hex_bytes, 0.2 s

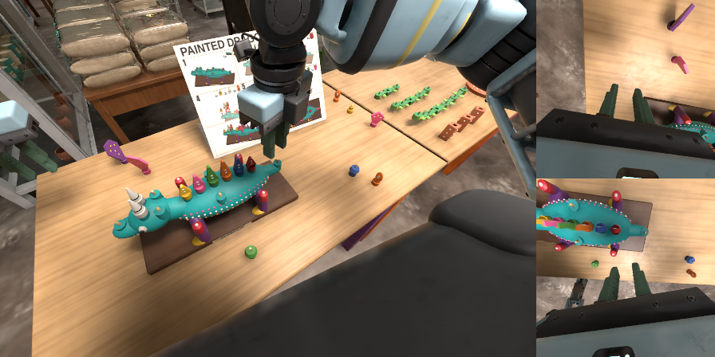R 12 267 276, 0 100 1, 65 -1 76, 23. L -446 313 260, 1 100 1, 86 -1 50, 27. Base. Camera 476, 0 80 60, 100 0 0

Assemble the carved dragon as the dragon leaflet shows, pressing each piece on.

67EA338CD81A8088FAC95800800800800800800C17800800800
